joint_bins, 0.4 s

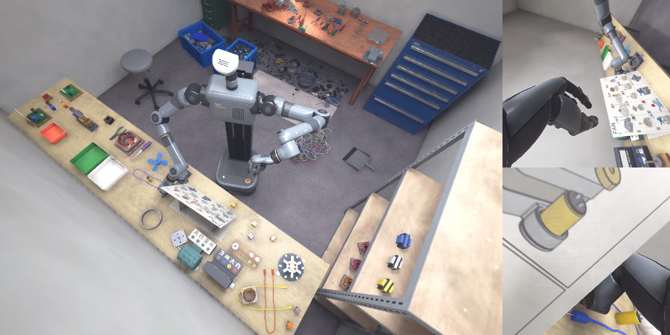R joints 19 58 -57 95 0 -67 87, 553 -375 13, 2 -30 -95, 89 -43 15, 0, tips 17 34 107, 25 56 109, 6 45 64, -13 42 57. L joints 26 90 3 121 132 -56 -71, 518 197 479, 59 -27 -76, 18 96 -21, 5, tips 24 -32 124, 25 -68 125, 6 -40 65, -13 -37 59. Torso joints 731. Base. Camera 981 244 1517, -43 -5 -90, -17 99 2

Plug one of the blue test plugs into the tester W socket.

87 179 169 168 138 185 157 0 128 128 128 128 128 128 128 128 128 128 128 128 130 127 126 128 127 128 128 12 128 128 128 128 128 128 128 128 128 128 128 128 128 128 128 128
